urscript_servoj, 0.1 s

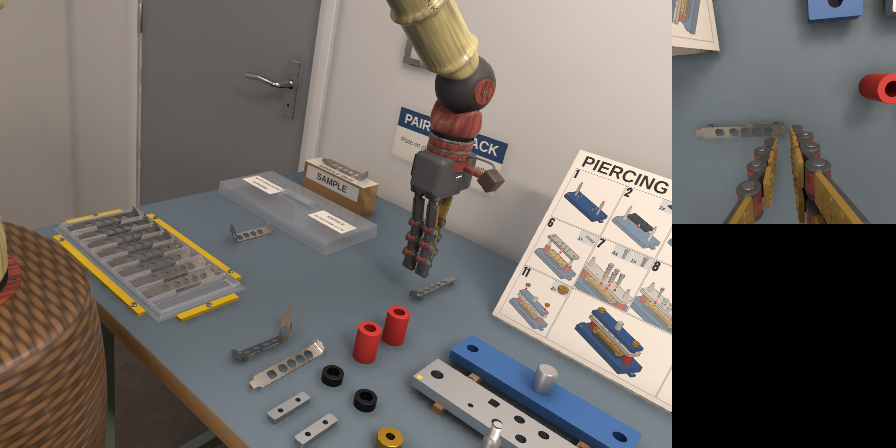R joints 17 27 32 74 0 47 -105, 651 -194 75, 0 -1 -100, -100 3 0, 13. Torso joints 243. Base. Camera -69 -593 485, 70 57 -42, 68 -72 16
servoj([0.3030, 0.4633, 0.5564, 1.2985, -0.0045, 0.8140, -1.8359])
rq_move(230)
set_torso([0.243])
set_base([0.000, 0.000, 0.0000])

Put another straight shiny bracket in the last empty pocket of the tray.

servoj([0.3032, 0.4956, 0.5679, 1.2861, -0.0043, 0.7845, -1.8359])
set_base([0.000, 0.000, 0.0001])
